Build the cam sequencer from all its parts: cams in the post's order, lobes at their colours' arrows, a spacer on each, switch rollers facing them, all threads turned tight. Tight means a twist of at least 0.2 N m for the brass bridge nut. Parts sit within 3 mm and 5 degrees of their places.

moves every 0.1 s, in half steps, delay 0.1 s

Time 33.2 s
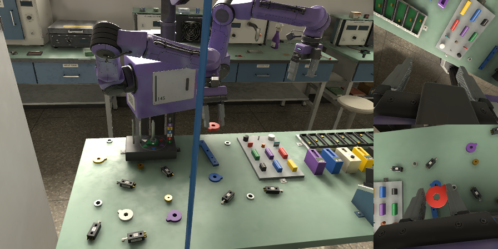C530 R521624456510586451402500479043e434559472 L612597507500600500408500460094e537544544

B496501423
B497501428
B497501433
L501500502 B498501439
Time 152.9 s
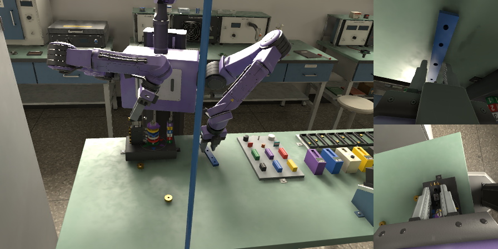C530 R453637487456589489486505599022e394581491 L528672492490594533405500470035e584568516

R503540500511500512500
R503532500 L500504500
R500520500
hold
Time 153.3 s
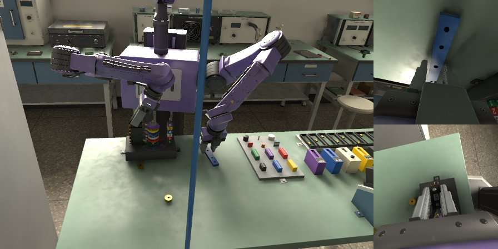C530 R454642487451587493486500599022e397583489 L528674492490594533405500470035e584568515

hold
hold
R500500500500500500514 L500500500500500500465
hold
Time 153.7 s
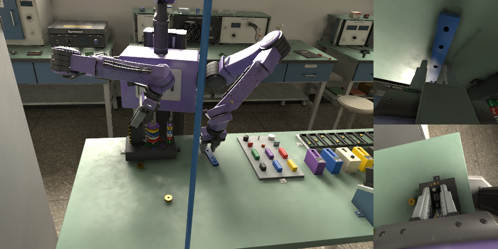C530 R454642487451587493486500599032e397584489 L528673493490594533405500470028e584568515

hold
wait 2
R500496500 L500494500
R500490500 L498484501
R500470500 L496458501500504500500e503486524
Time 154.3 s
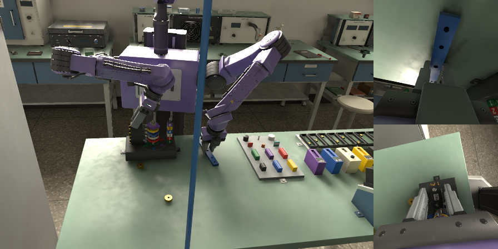C530 R454642487451587493486500599036e397583489 L528673492490594533405500470024e584568515

R498452501 L490428501502510499500e501478534
R495446497 L479398500502534499500e487468527
R487450488 L465376499503562497500e466460513
R468464469501500492500 L446372499503586497500e442454492
